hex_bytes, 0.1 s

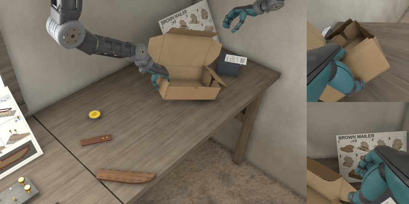R 367 656 1326, -52 81 -27, -48 -1 88, 44, tips 15 18 125, 21 76 125, 4 76 125, -12 77 121. L 39 861 1122, -1 100 0, -95 -1 -30, 5, tips 16 -37 123, 20 -57 124, 4 -58 124, -12 -58 123. Base. Camera 966, 1 65 76, 100 -1 0

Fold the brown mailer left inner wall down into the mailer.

7A77FD8788008008008AE8008008008008008008008008008008008007FF7FC897800800800FFF800800800800800800800800800800800800800800800
